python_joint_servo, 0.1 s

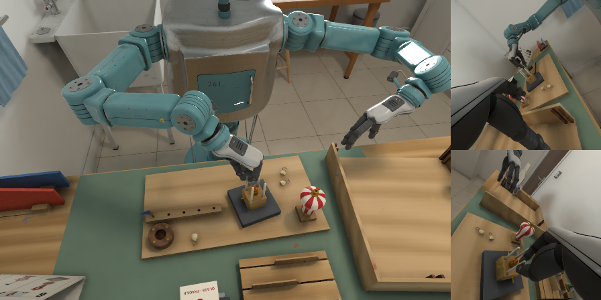R joints 108 30 -81 95 88 -58 6, 580 -17 129, 4 7 -100, 50 86 8, 0, tips 15 39 124, 16 55 125, 6 45 64. L joints 82 77 -54 99 127 -69 -52, 509 313 133, 8 -25 -97, -33 91 -26, 96, tips 15 12 123, 21 -106 124, 4 -106 125. Torso joints 158. Base. Camera 942 -124 668, -64 10 -76, 16 99 -1
right.servo_j([1.878, 0.519, -1.413, 1.653, 1.544, -1.018, 0.109])
right.gripper.move(0.000)
right.move_thumb(0.015, 0.039, 0.124)
right.move_index(0.016, 0.055, 0.125)
right.move_middle(0.006, 0.045, 0.064)
left.servo_j([1.429, 1.340, -0.942, 1.732, 2.213, -1.210, -0.916])
left.gripper.move(0.096)
left.move_thumb(0.015, 0.012, 0.123)
left.move_index(0.021, -0.106, 0.124)
left.move_middle(0.004, -0.106, 0.125)
torso.move(0.158)
base.move(0.000, 0.000, 0.000)

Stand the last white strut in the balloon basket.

right.servo_j([1.869, 0.521, -1.417, 1.657, 1.535, -1.010, 0.111])
right.move_thumb(0.016, 0.045, 0.122)
right.move_index(0.017, 0.050, 0.124)
